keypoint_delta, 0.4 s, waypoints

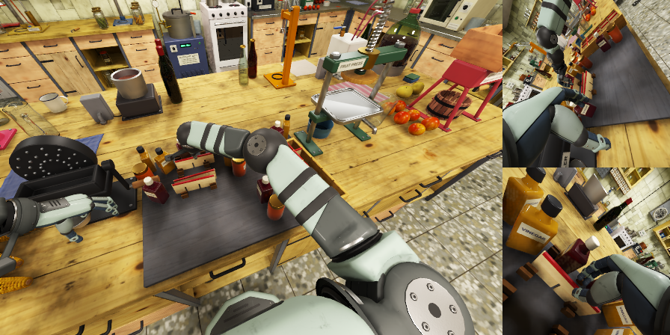R -226 538 519, -4 99 10, -33 -10 94, 14, tips 13 26 105, 20 52 105, 5 53 105, -8 34 56. L -364 422 178, 0 100 1, -59 1 -81, 70, tips 12 2 105, 20 -80 105, 6 -81 105, -8 -34 55. Base. Head -21 50. Camera 629, 0 77 64, 100 0 0

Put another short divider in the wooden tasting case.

R500522501t500501500i500501500m500499500r500500500 L500500500497500497503500504t500500500i500500500m500499500r500500499 B500500500 E501500
